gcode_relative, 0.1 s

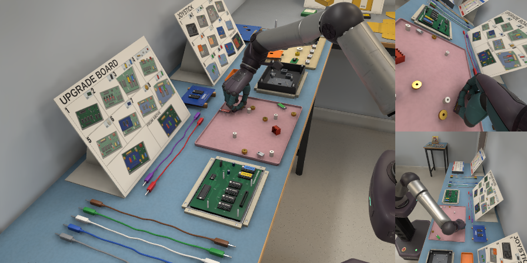R 594 -204 8, 0 1 -100, 49 87 1, 0, tips 18 40 106, 19 50 107, 6 44 68, -10 40 60, -21 40 54. Base. Camera 276 859 693, 33 -75 -57, -92 -39 -3

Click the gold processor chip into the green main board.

G91 G1 X-0.1 Y0.0 Z2.6
M100 (thumb) -0.5 -6.0 2.0
M100 (index) -0.9 6.7 1.6
M100 (middle) 0.1 -0.9 2.3
M100 (ring) 0.1 0.5 1.8
M100 (little) -0.6 -0.6 1.5
